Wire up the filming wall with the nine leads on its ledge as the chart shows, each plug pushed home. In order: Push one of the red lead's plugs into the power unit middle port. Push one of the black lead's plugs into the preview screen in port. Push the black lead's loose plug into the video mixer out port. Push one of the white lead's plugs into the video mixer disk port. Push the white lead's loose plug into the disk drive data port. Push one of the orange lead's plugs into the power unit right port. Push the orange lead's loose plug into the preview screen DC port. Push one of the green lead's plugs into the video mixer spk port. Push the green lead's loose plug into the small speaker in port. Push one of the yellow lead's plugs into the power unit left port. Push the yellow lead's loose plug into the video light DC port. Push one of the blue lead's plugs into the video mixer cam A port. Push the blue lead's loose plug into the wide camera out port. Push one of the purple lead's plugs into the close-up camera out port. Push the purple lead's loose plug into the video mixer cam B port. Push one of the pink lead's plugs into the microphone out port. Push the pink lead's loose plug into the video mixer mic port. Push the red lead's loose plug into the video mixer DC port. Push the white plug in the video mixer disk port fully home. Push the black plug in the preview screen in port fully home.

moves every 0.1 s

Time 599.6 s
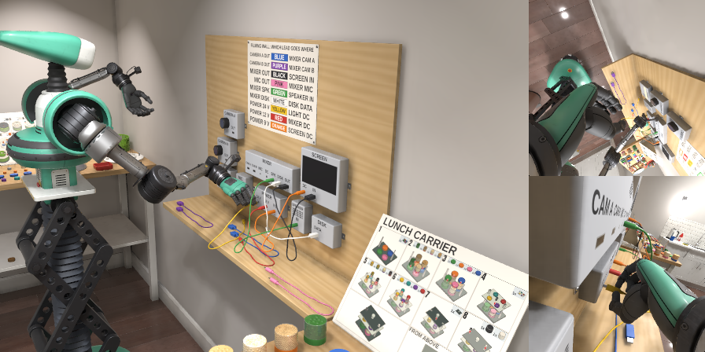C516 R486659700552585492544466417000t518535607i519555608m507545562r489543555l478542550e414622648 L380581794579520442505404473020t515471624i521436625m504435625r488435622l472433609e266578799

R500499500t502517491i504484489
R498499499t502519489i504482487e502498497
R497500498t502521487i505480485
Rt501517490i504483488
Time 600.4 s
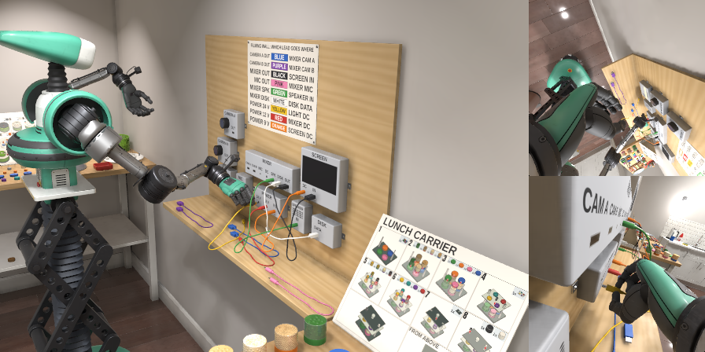C516 R486659699552585492544465417000t517535607i519555608m507545562r489543555l478542550e415621647 L380581794579520442505404473020t515471624i521436625m504435625r488435622l472433609e266578799

R499500499500501500500
R499500499500503499500
R500501499500503499500
R502500501501502499500
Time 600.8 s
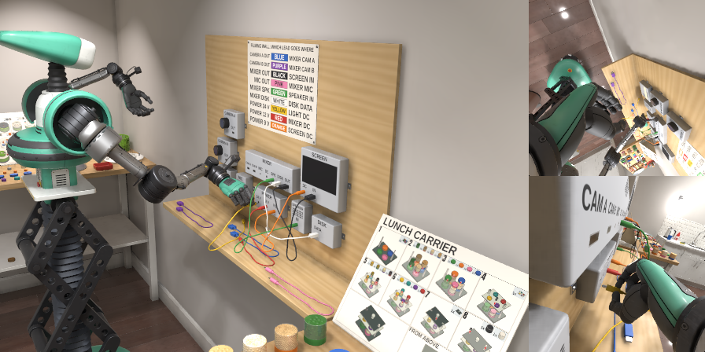C516 R485659699553585491541465416000t517535607i519555608m507545562r489543555l478542550e414622648 L380581794579520442505404473020t515471624i521436625m504435625r488435622l472433609e266578799

R503500501
R503500502
R502500501
Rt501513493i503486491
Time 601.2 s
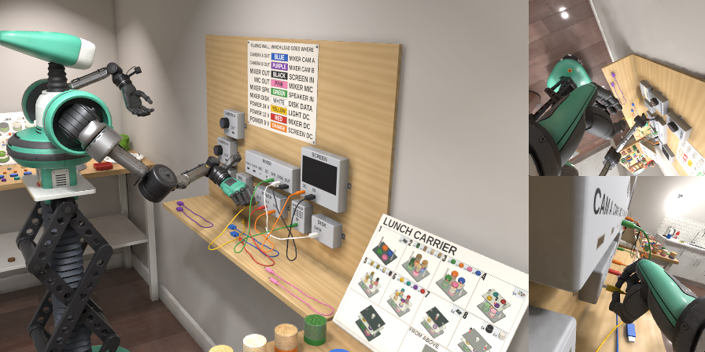C516 R486659700553584491540466415000t517535607i519555608m507545562r489543555l478542550e414621649 L380581794579520442505404473020t515471624i521436625m504435625r488435622l472433609e266578799

hold
R501500500t501512494i503487492
R501500500500501500500t501516491i503485489
R502499502500502500500t502518489i504483487
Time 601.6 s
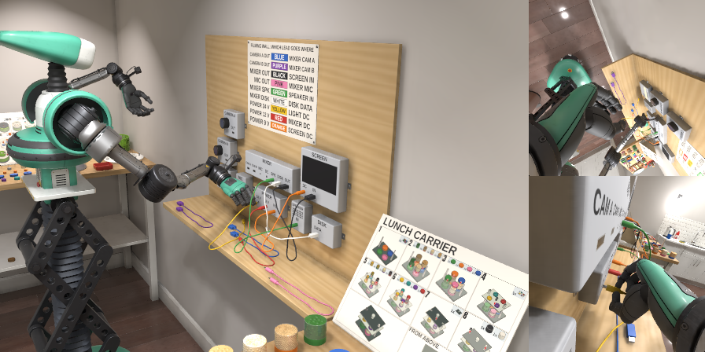C516 R487659700553584491540466415000t517535607i519555608m507545562r489543555l478542550e414621649 L380581794579520442505404473020t515471624i521436625m504435625r488435622l472433609e266578799

R503499503500503499500t502520487i504481485
R504498504500503499500t503522486i505479484
R504498504501503499500t504524484i505477482
R505497505501503499500
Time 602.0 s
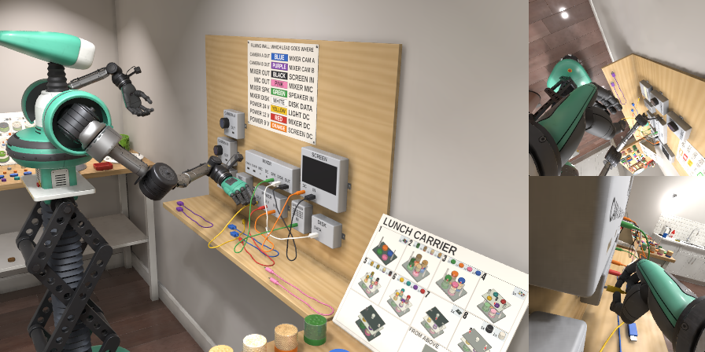C516 R487659700553584489536465413000t516535607i519555608m507545562r489543555l478542550e414621653 L380581794579520442505404473020t515471624i521436625m504435625r488435622l472433609e266578799

R506497505501503499500
R507497505
R507499505
R508499506
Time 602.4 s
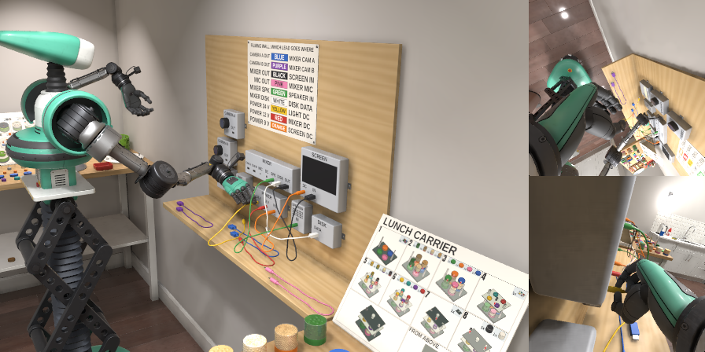C516 R488658701554584488533466412000t514536606i519555608m507545562r489543555l478542550e414620655 L380581793579520442505404473020t515471624i521436625m504435625r488435622l472433609e266578799

R509499506
R508499506
R508499505
R508499505
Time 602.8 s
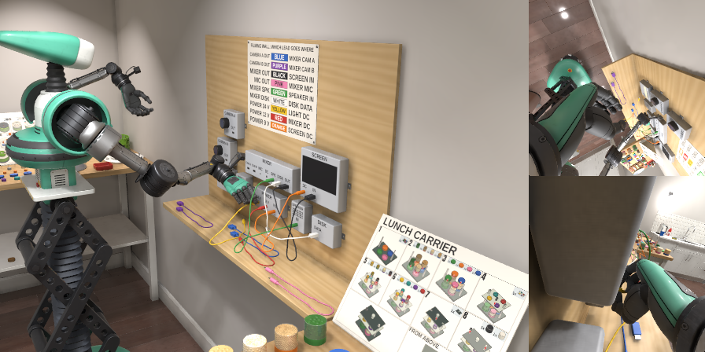C516 R489658702554584488533466412000t513536606i519556608m507545562r489543555l478542550e414619657 L380581793579520442505404473020t515471624i521436625m504435625r488435622l472433609e266578799

hold
hold
R505499503499497501500
R502499502499494502500
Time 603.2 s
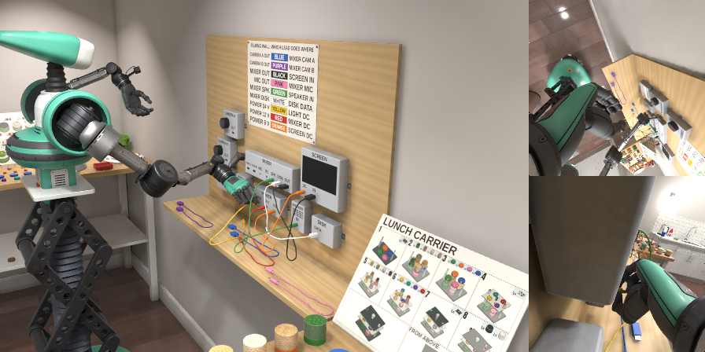C516 R489658702553584488535465413000t513536606i519555608m507545562r489543555l478542550e414619656 L380581794579520442505404473020t515471624i521436625m504435625r488435622l472433609e266578799

R500499500499492502500
R498500500499492502500
R498500500
hold
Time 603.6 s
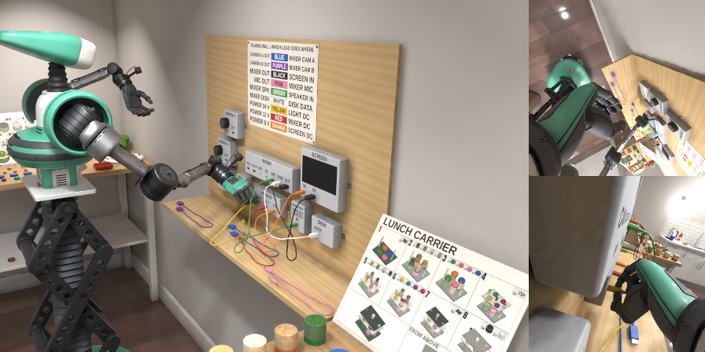C516 R489658701552585492543465417000t515536606i519555608m507545562r489543555l478542550e415621651 L381581794579520442505404473020t515471624i521436625m504435625r488435622l472433609e266578799

hold
Rt504518488i504482487
Rt501507497i501493497
Rt500499500i500500501
Rt500499500i500501500
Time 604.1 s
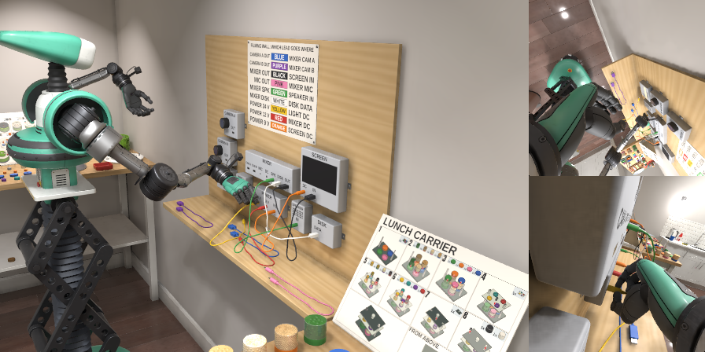C516 R488658702552585492543465417001t515535607i518556609m507545562r489543555l478542550e415621651 L380581794579520442505404473020t515471624i521436625m504435625r488435622l472433609e266578799

Rt500498500i500501499
Rt500498500i500502499
Rt500494500i500506499m500499502r500499501l500499501
Rt501494501i499508499m500499506r500499502l501497503
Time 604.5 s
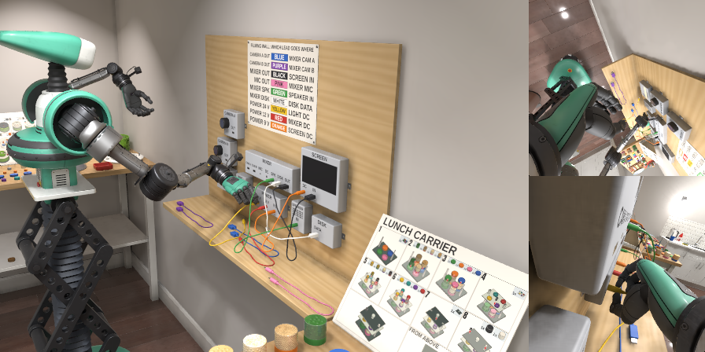C516 R488658702552585492543465417006t515532607i518560609m507545563r489543556l478542551e415621651 L380582794579520442505404473020t515471624i521436625m504435625r488435622l472433609e266578799

Rt501498500i499505499m500499508r501498506l500499504
Rt502501500m500499507r500499504l501498504
Ri500499500m499500506r500499507l501499505
hold
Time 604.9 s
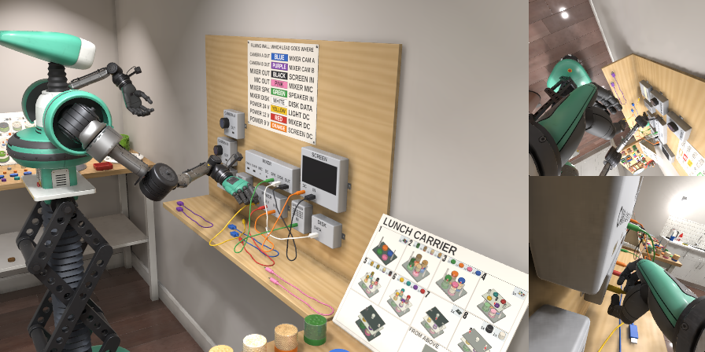C516 R488658702552585492543465417010t517530607i517565608m506543572r490541562l478539556e415621651 L380581794579520442505404473020t515471624i521436625m504435625r488435622l472433609e266578799

Rr500499503l501500503
Rm500500501r500500502
R498498499l500500501
R493493499500499500500l500500501
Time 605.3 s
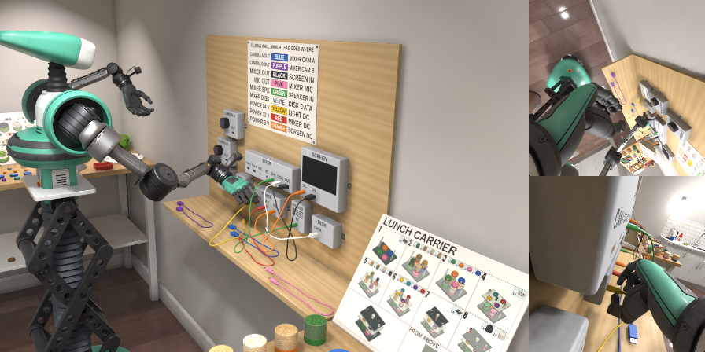C516 R488658701552585492543465417009t517530607i518565608m506543574r490540566l479539559e415621650 L380582794579520442505404473020t515471624i521436625m504435625r488435622l472433609e266578799

R487488498500498500500
R480486494502494501500
R475486491504489501500e499502461
R472487490504485501500
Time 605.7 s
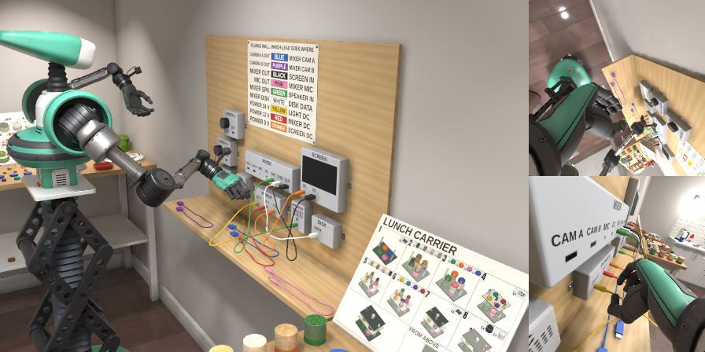C516 R480652700552585499551468420009t517530607i518565608m506543574r490541566l479539560e414622640 L380582794579520442505404474020t515471624i521436625m504435625r488435622l472433609e266578799

R473489492504484502500
R476495497505484502500
R480501504505484503500
R484509510504484503500
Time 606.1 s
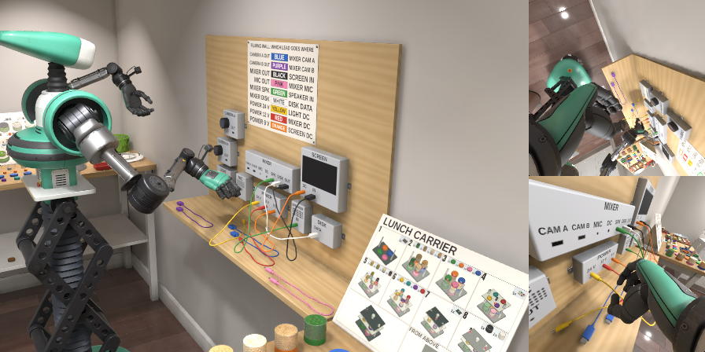C516 R469650699546587519571476434009t517530607i518565608m506543574r490541566l479539560e412622625 L380581794579520442505404473020t515471624i521436625m504435625r488435622l472433609e266578799

R487515516504483503500
R488520521505483503500
R491522523505483504500e498499492
R494523522504483504500
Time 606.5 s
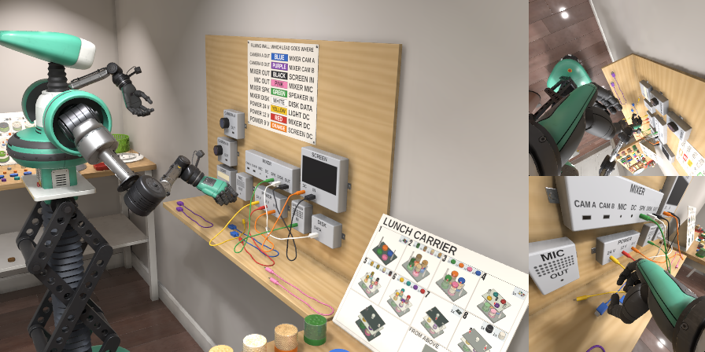C516 R464658707537587533585483450009t517530607i518565608m506543574r490541566l479539560e410622620 L380582794579520442505404473020t515471624i521436625m504435625r488435622l472433609e266578799

R497523521504484504500
R501521519504485504500
R505520516503486504500
R510518513503487503500
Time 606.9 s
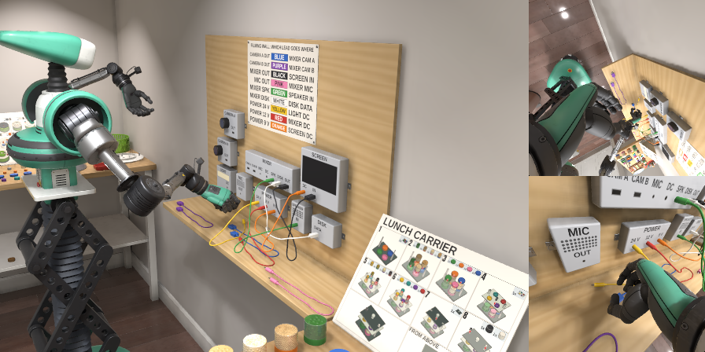C516 R464668717522587544595491471009t517530607i518565608m506543574r490541566l479539560e410622619 L380581794579520442505404473020t515471624i521436625m504435625r488435622l472433609e266578799

R513516512503487503500
R515515510502488503500
R516515509502489503500
R517514509502489503500
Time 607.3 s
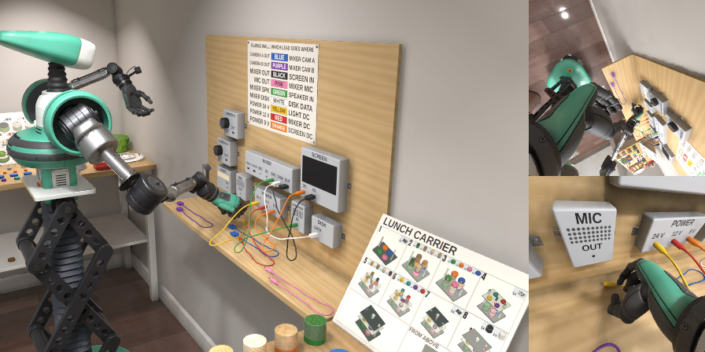C516 R469675722510586550599496488009t517530607i518565608m506543574r490541566l479539560e412621620 L380581794579520442505404473020t515471624i521436625m504435625r488435622l472433609e266578799

R517513508501489503500
R516512507501490503500
R514510507501492503500
R509506504
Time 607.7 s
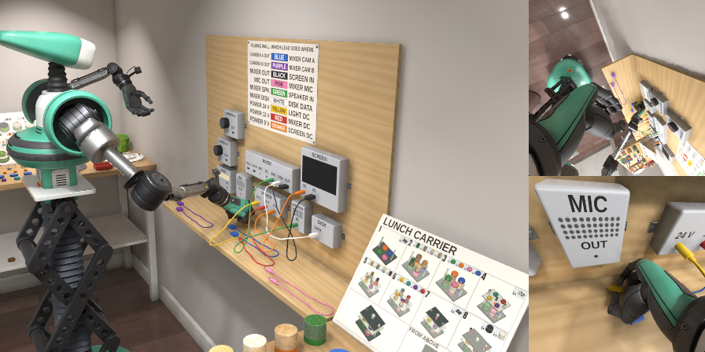C516 R474680725500586552600500501009t517530607i518565608m506543574r490541566l479539560e414619624 L380581794579520442505404473020t515471624i521436625m504435625r488435622l472433609e266578799

hold
R500500499500500500500
hold
hold
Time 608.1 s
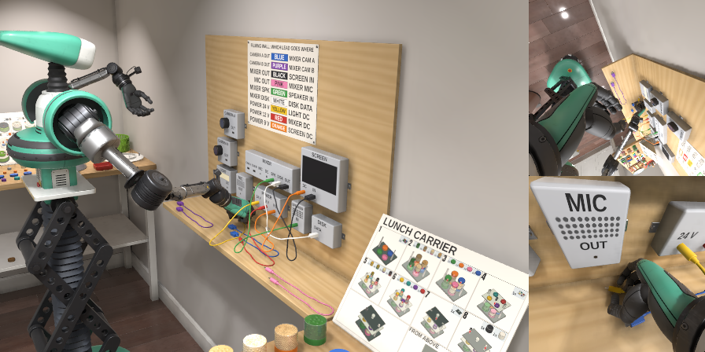C516 R475680725499586552600500502009t517530607i518565608m506543574r490541566l479539560e415619625 L380581794579520442505404473020t515471624i521436625m504435625r488435622l472433609e266578799

R505507499e502499503
R509513498e502500506
R507514499e500502506
R503511500501500500500
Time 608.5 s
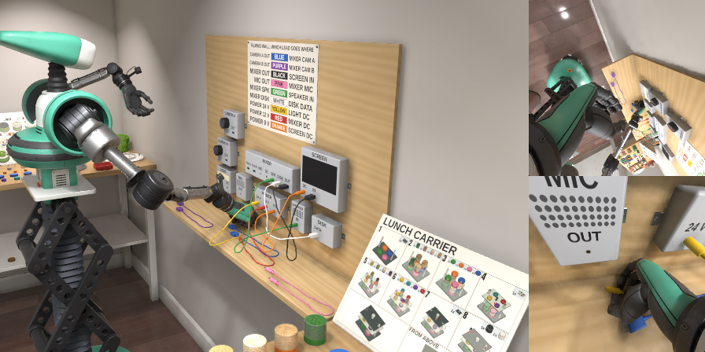C516 R478685725499586552600501502009t517530607i518565608m506543574r490541566l479539560e415619627 L381582794579520442505404473020t515471624i521436625m504435625r488435622l472433609e266578799

R500506500
hold
R500502499
Rt499499500
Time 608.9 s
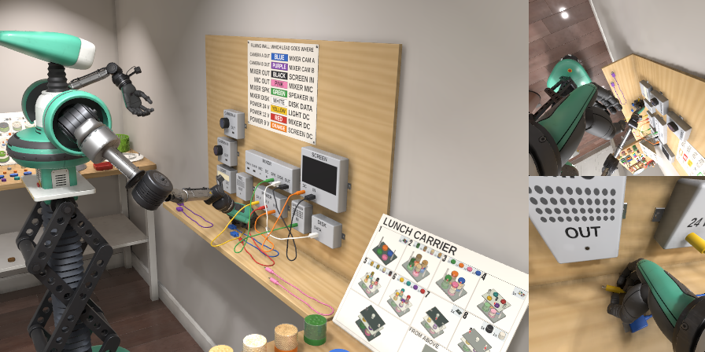C516 R477685725499585553600500502009t518530606i518564608m506543574r490541566l479539560e415620627 L380581794579520442505404473020t515471624i521436625m504435625r488435622l472433609e266578799

hold
Ri500499500
Rt499504500i500495500
R500503500
